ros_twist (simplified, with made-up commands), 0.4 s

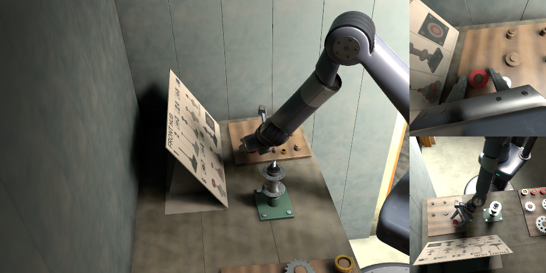R 622 88 831, 63 -28 -73, -40 -91 0, 56. Camera -61 926 1727, 58 -54 -62, -73 -68 -9

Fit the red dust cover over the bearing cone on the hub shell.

twist: {linear: {x: 0.001, y: -0.001, z: -0.003}, angular: {x: 0.00, y: 0.00, z: 0.02}}
gripper: {position: 0.038}
